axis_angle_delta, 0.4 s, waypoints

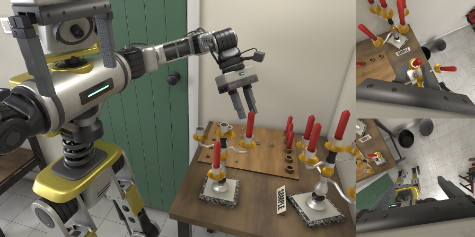R 286 -187 532, 0 0 -100, 0 -100 0, 110. L 451 206 306, 46 -25 -85, -48 -88 0, 35. Base. Camera 571 -433 648, -41 77 -50, 89 45 -3

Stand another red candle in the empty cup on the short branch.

right position: 0.0 0.0 0.0; rotation: -0.82 -0.20 0.54 0.1
left position: -0.8 5.8 1.0; rotation: 0.89 0.45 0.08 0.1
base: 0.0 0.0 0.0
